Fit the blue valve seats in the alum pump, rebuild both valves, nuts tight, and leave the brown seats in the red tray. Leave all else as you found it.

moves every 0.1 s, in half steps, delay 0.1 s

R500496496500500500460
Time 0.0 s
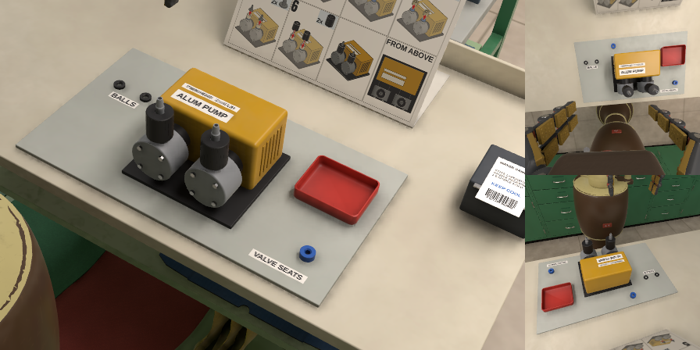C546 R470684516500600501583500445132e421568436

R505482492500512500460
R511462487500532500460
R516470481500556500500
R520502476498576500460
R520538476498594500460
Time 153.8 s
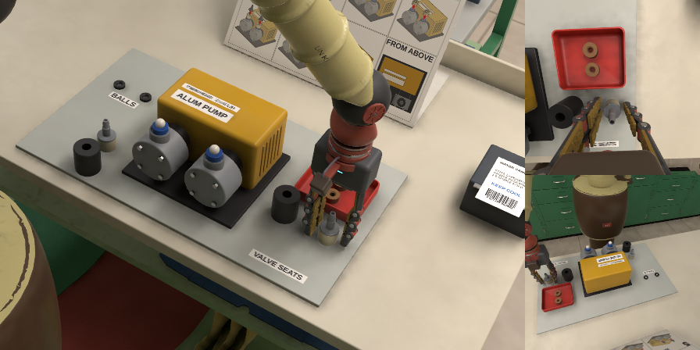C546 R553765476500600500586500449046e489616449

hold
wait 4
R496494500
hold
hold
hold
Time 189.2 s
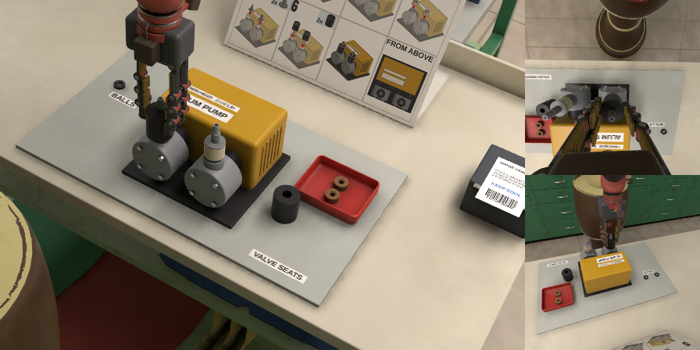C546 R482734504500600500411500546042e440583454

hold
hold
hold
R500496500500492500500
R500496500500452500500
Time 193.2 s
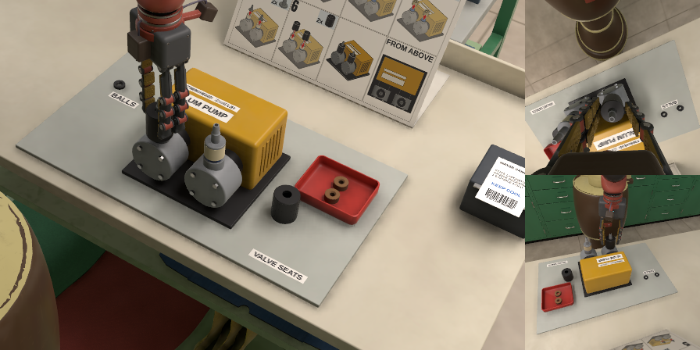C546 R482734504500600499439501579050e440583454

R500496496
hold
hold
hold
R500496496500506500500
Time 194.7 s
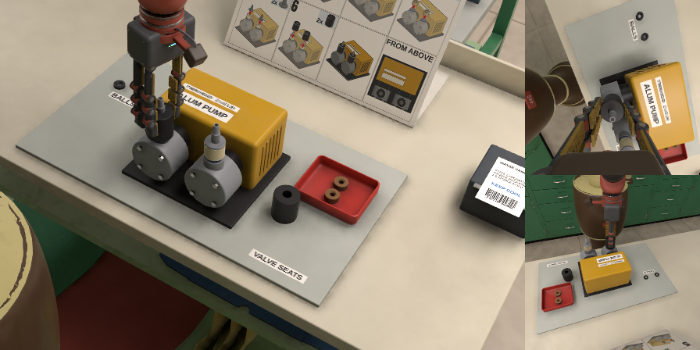C546 R482734504499600500585501552042e440583454

R500496498500612498500
R500496498498612498500
R500496498498612498500
R500496498498612498500
R500496498498614498500
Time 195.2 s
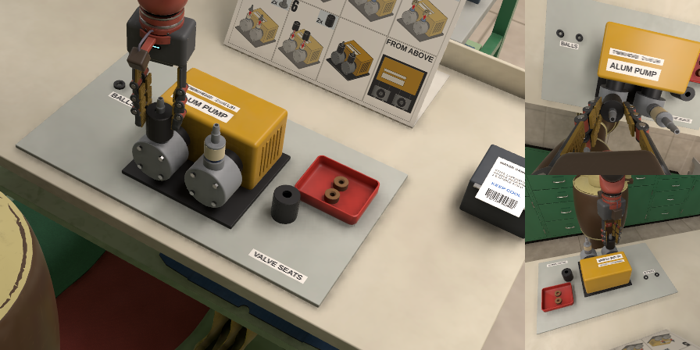C546 R482734504499600501592501462042e440583454

R500496498498614498500
R500496498498612498500
R500496498498612498500
R500496498498612498500
R500496498498612498500
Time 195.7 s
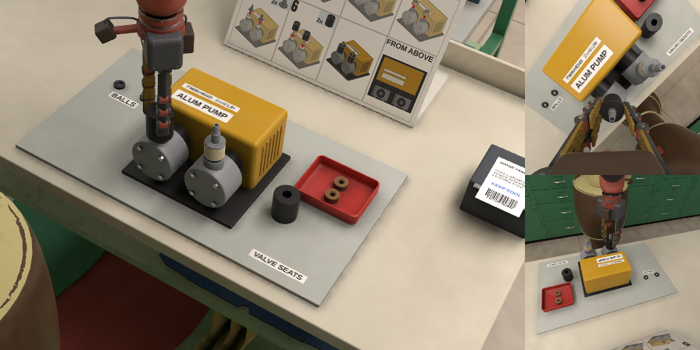C546 R482734504500600501503501400042e440583453

R500496498498612500500
R500496498498612500500
R500496498498614500500
R500496498498614500500
R500496498498612500500
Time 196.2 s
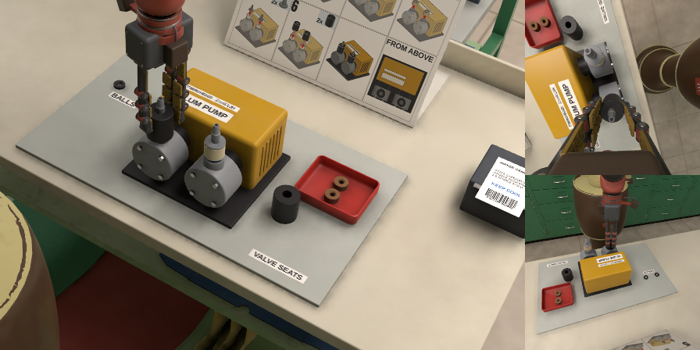C546 R482735504501600501415501448042e440583454

R502496498498612500500
R502496498498612500500
R502496498500606500500
R502496496500566500500
R500496496500524500500
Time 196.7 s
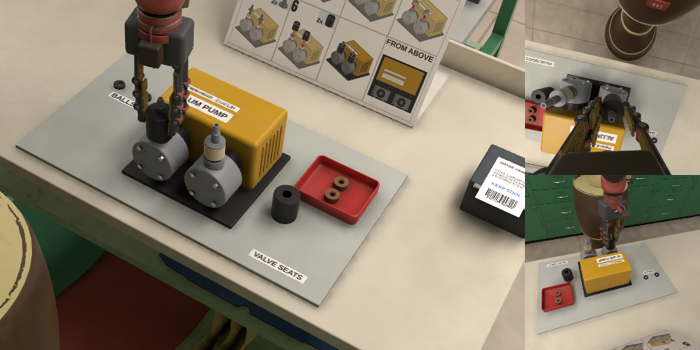C546 R482735504500600500407500536042e440584454

hold
hold
R500496496500500500510
hold
hold
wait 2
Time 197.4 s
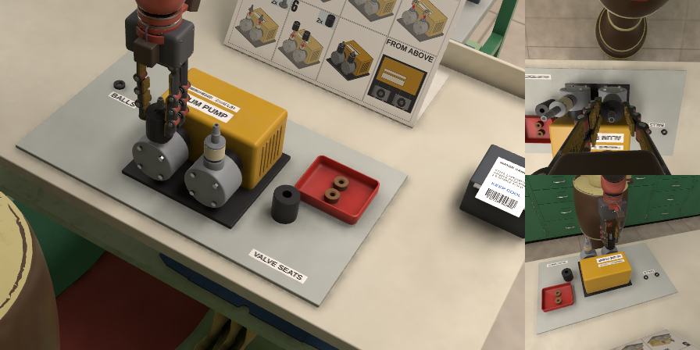C546 R482735504500600500411500546042e440583454

hold
R500498498
hold
R500498498500492500500
R500498498500454500500
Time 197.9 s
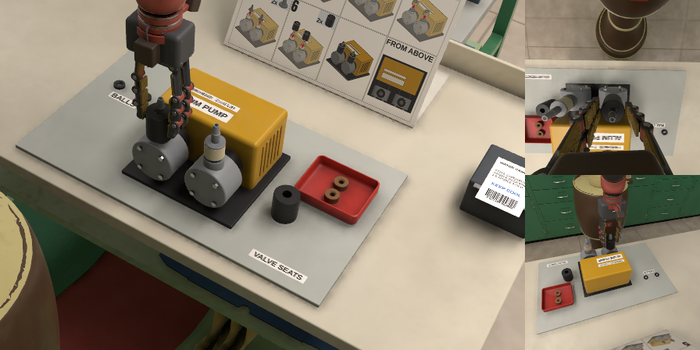C546 R482735504500600500411500545052e440584454

R500498498500412502500
R498496498500392502500
R500496498500388500500
R500498498500386500500
R498498496500388502500
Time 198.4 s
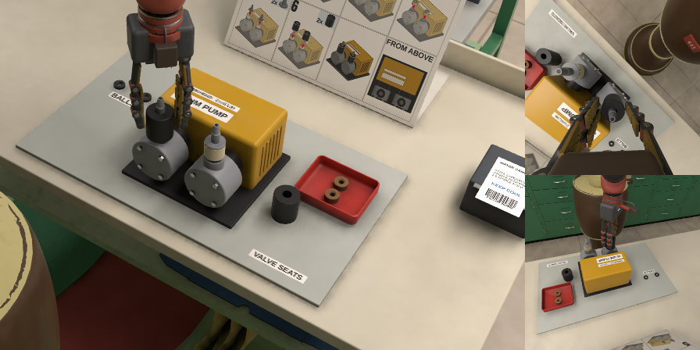C546 R482735504501600500412500453052e440584454

R498496498500388502500
R500496498500396500500
R500498498500434500500
R500498496500476500500
hold
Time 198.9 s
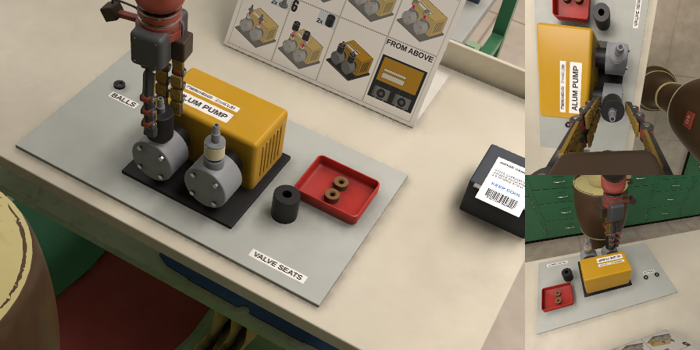C546 R482735504501600500464500407052e440583454

hold
R500496498500500500481
hold
hold
R498498498
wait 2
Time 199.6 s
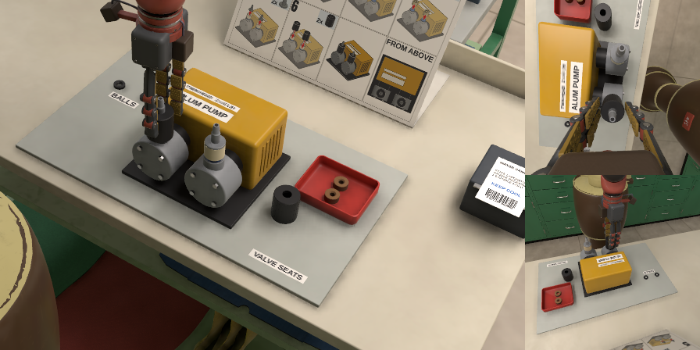C546 R482735504501600500464500407046e440583454

hold
hold
hold
hold
R500496498502506500500
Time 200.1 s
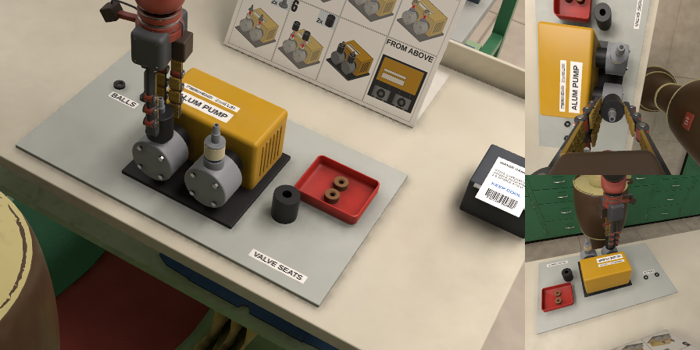C546 R482735504501600499464500407042e440583454

R500496498502540500500
R500498498500578500500
R500498498502596500500
R500498498502598498500
R500498498500598498500
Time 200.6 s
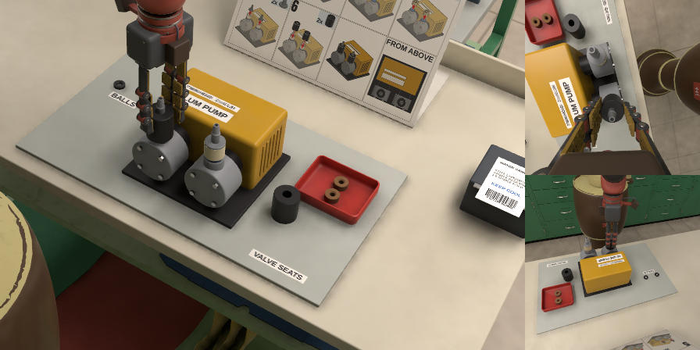C546 R482735504500600500425500434042e440584454

R500498498500596498500
R500496498500584498500
R500496498500572498500
R500496498500558498500
R500496498500546498500
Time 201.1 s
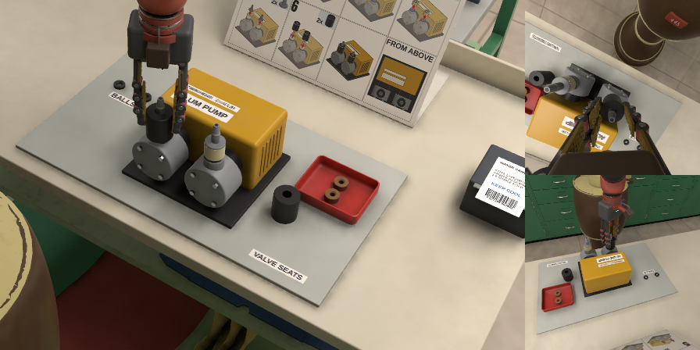C546 R482735504499600500401499514042e440584454

R500496498500538498500
R500496496500532500500
R501496494500522500500
hold
hold
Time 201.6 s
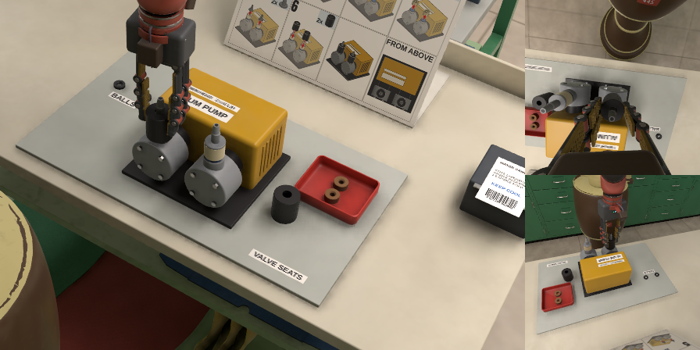C546 R482735504500600500407500537042e440584454

R500496496498504500514
hold
hold
hold
hold
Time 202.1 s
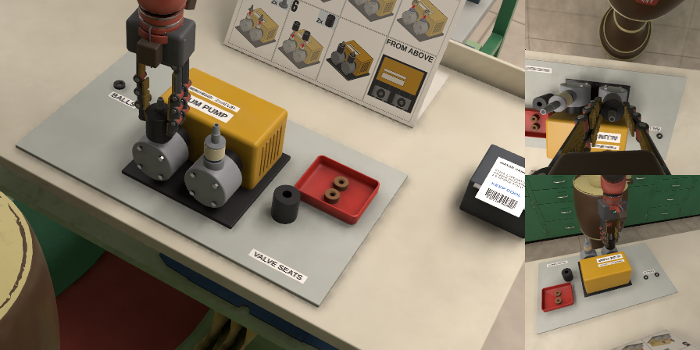C546 R482735504500600500407500538044e440584454

R500498496
hold
hold
hold
hold
R498466498502482500500
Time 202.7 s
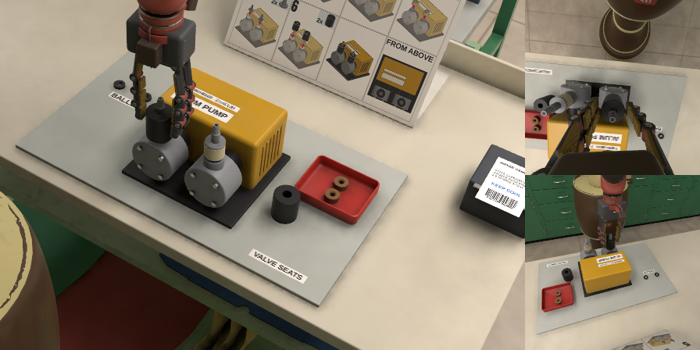C546 R482735504500600499408500539056e440584454

R500434498502462500500
R506412497500440500500
R515414491500420500500
R546442484500410502500
R578474475498408502500
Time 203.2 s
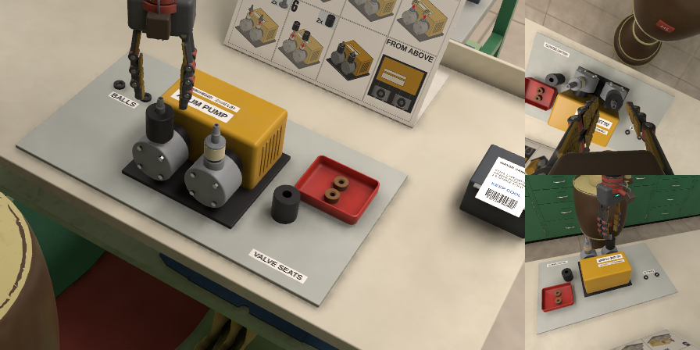C546 R484717503501600501401501489056e435577445

R599498468498404502500
R605506467500400500500
R604506463500398500500
R602506461500396500500
R597506464500400498500
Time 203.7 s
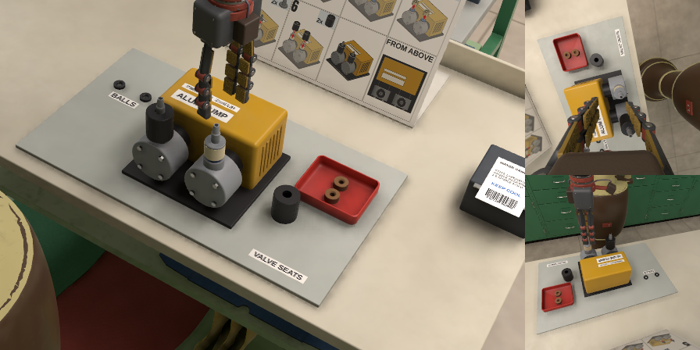C546 R508717496499600500440500420056e446580446

R593510468500406498500
R577532472500406498500
R558564479500406498500
R539586485500404498500
R529594488500402498500
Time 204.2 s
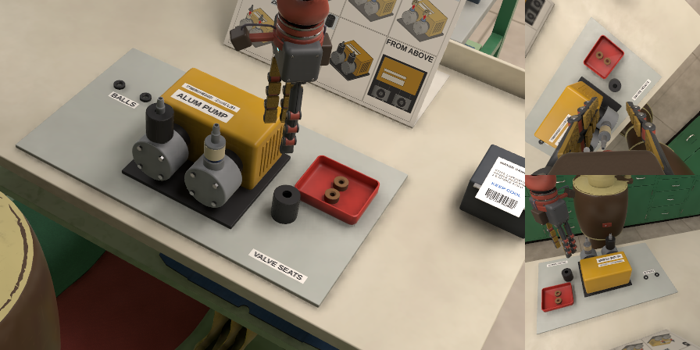C546 R532728488499600501533501406056e466592449

R515592493500406498500
R502586498500416496500
R494566499500444496500
R494540499500476498500
R496518500
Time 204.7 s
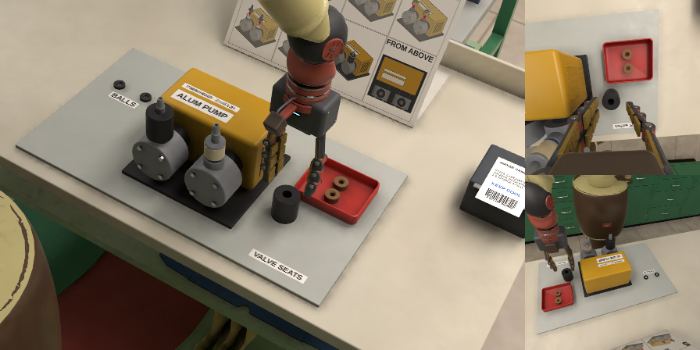C546 R536750487499600500586500449056e475603453

R496508500
hold
hold
hold
R498498500
hold
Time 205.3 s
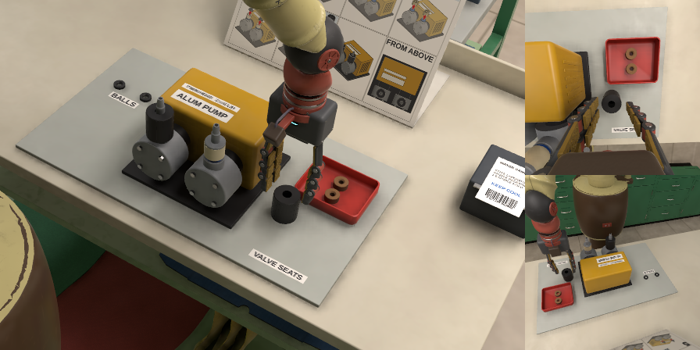C546 R535752487500600500586500449056e476603453

R496496502
R496496502
hold
hold
hold
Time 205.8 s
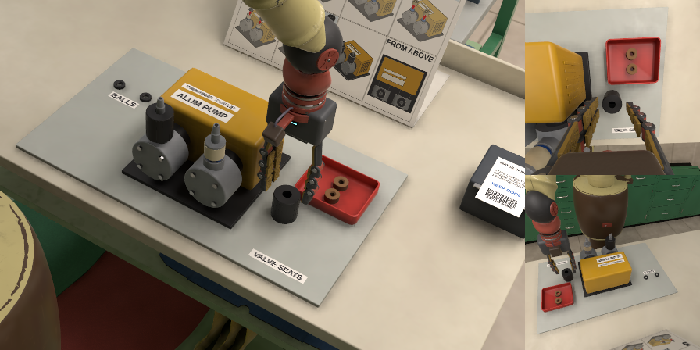C546 R535752487500600500586500449056e476604454

R498518502
R498536504
R496538502
R498522500
R496508498502500498500
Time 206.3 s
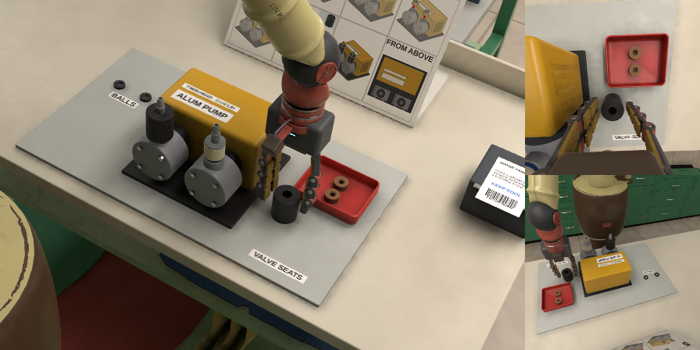C546 R535759488499600499586500449056e478608455

R496500498
R496498500
hold
hold
hold
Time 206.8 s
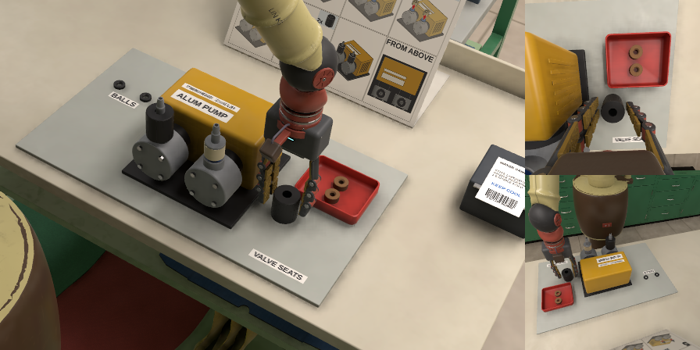C546 R535760488500600500586500449056e479609456

hold
hold
R496496498
R496494498
hold
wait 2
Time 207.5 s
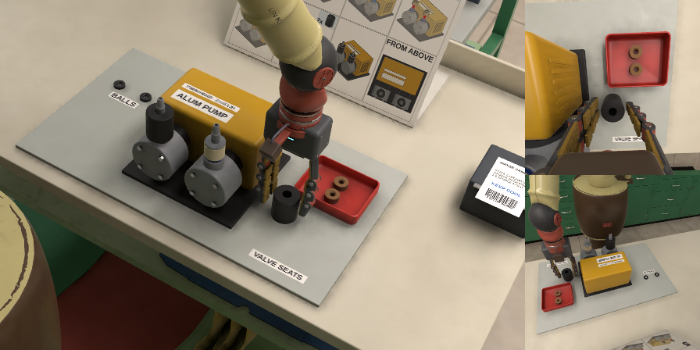C546 R535760488500600500586500449056e478608455

R498496500500500500477
hold
hold
hold
hold
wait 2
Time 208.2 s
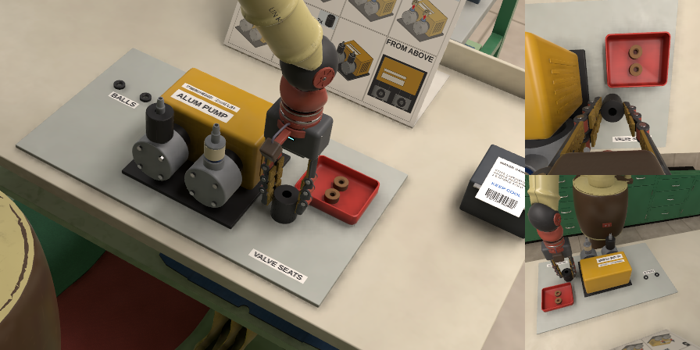C546 R535760488500600500586500449043e478608455

hold
hold
hold
R498480500
R498452500
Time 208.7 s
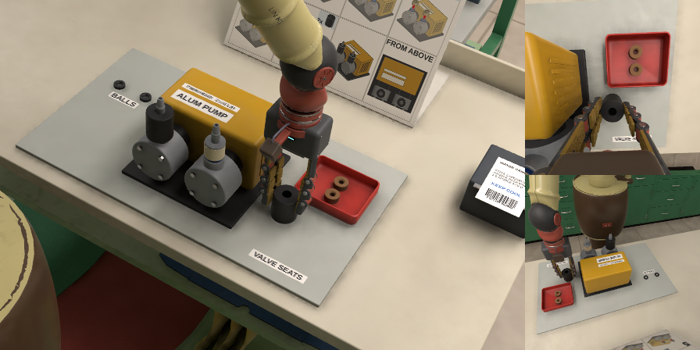C546 R535759488500600500586500449042e478608455

R498418500
R496396498
R494392499498486500500
R490404501498460502500
R482420502500430502500
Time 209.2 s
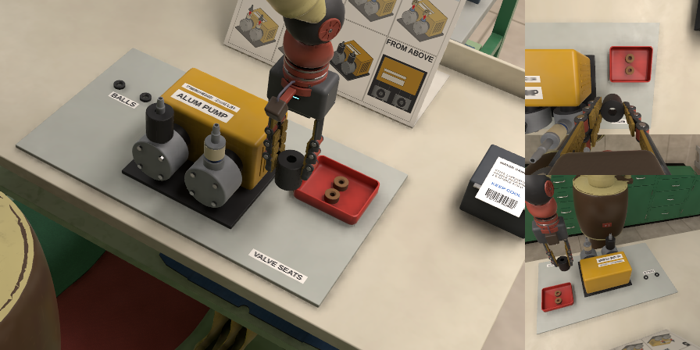C546 R534735488501600500592500461042e467594450

R470428503500406502500
R458434502500392502500
R455434504500388500500
R451438506500388500500
R447442506500388502500
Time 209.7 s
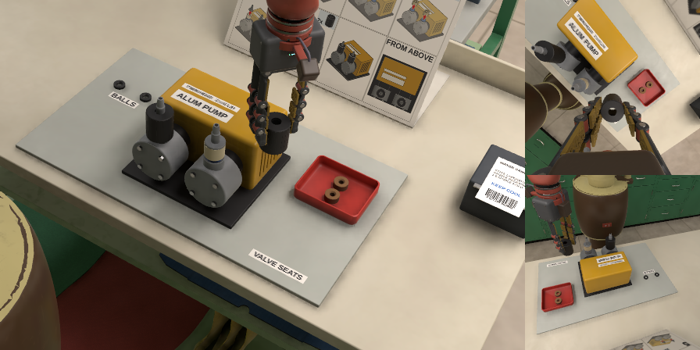C546 R525719488500600501589499545042e457585446

R441452505498388502500
R435462506500388502500
R431480506500388502500
R431498506500390502500
R448518504500402502500
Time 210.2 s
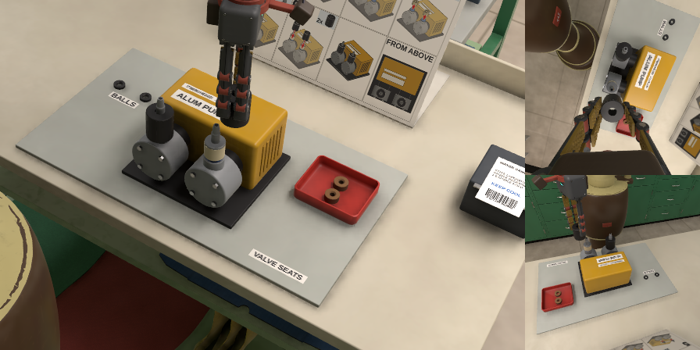C546 R509711490500600500507500600042e443577441

R474536502500422502500
R494538499500450502500
R500526498502478500500
R500510498
hold
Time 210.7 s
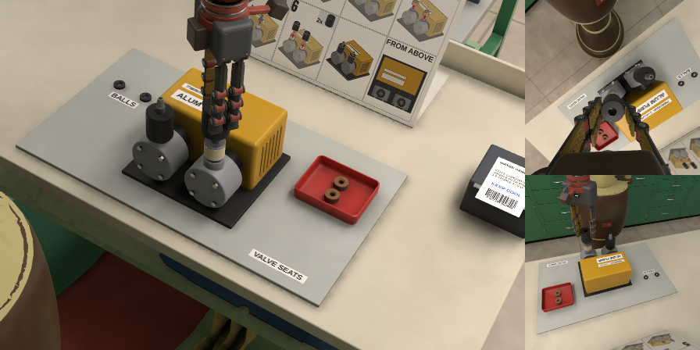C546 R504719491500600500458500591042e443579443

R496498498
hold
hold
hold
hold
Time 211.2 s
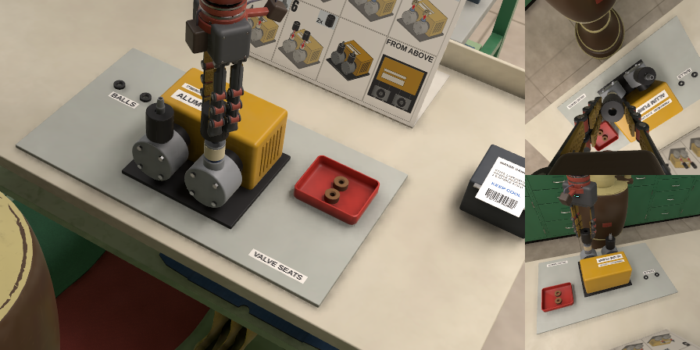C546 R504719491500600500458500591042e443579443

hold
hold
R500498498
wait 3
R498520498
R498542496
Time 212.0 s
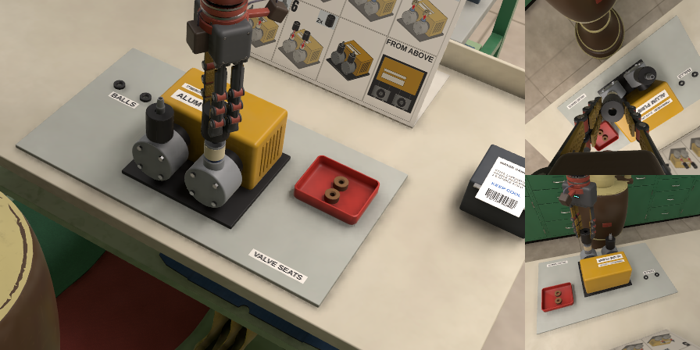C546 R504720491500600500458500591042e444580444

R500554498
R500548498500500500500
R498536498
R498518498
R496506498
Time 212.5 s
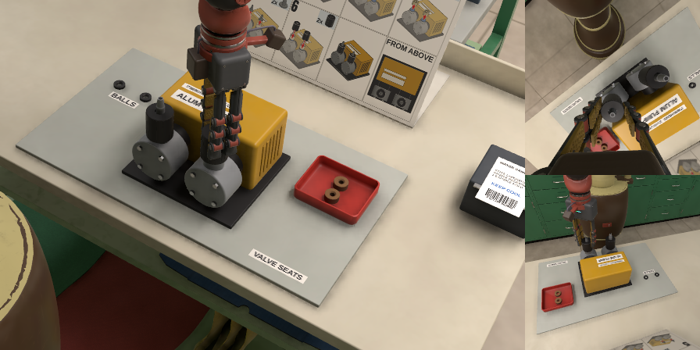C546 R504732491500600500458500591042e450585448

R496502498
R498500498
hold
hold
R498500498500546500500
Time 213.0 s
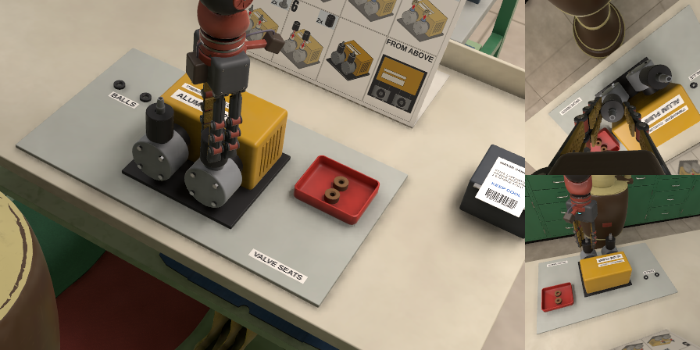C546 R504733491500600500458500591042e450585449

R498500498500592500500
R498500498500612500500
R498500498500614500500
R498500498498614500500
R498500498498614500500
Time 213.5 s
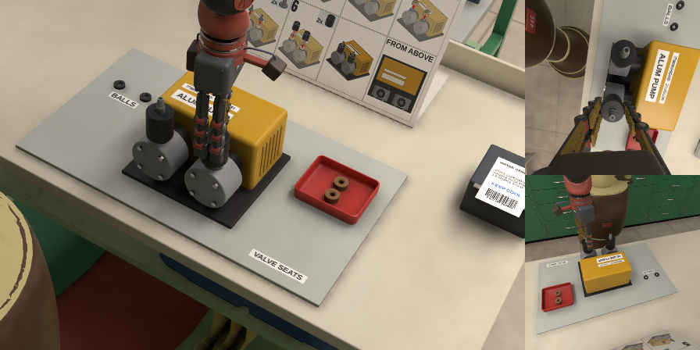C546 R504733491499600500549500587042e450585448

R498500496498614498500
R498500496498614500500
R498500496498614500500
R496500496498614500500
R496500496498614500500
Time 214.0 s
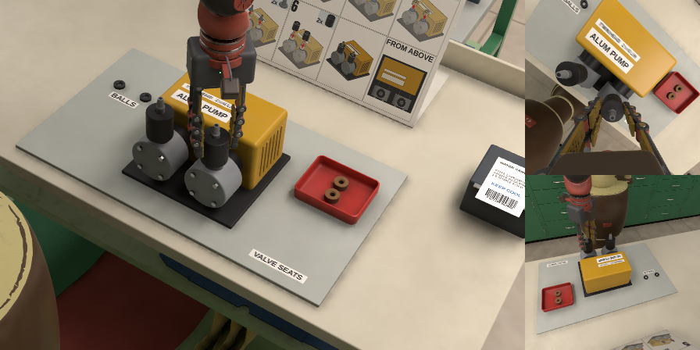C546 R504733491500600501599500511042e450585448

R496500496498614500500
R496500496498614500500
R496500496498614500500
R496500496498614500500
R496500498498614500500
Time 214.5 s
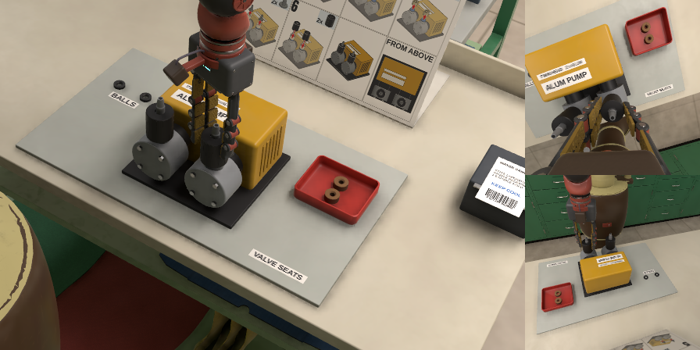C546 R505733491500600501551501414042e450585448

R496500498498614500500
R496500498498614500500
R496500498498614500500
R496500498498614500500
R496500498498614500500
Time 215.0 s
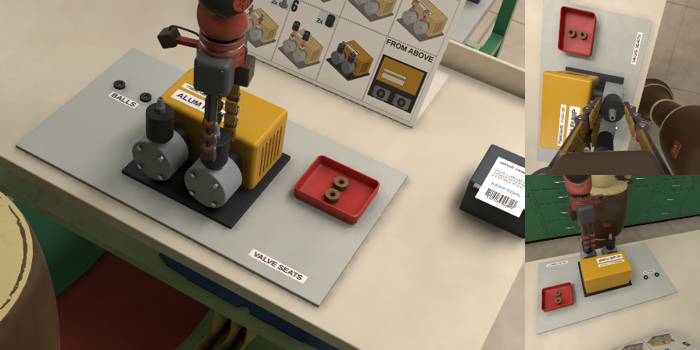C546 R505733491500600501460501408042e450585448

R496500498498614500500
R496500498498614500500
R496500498498614500500
R496500498498614500500
R496500498500614500500
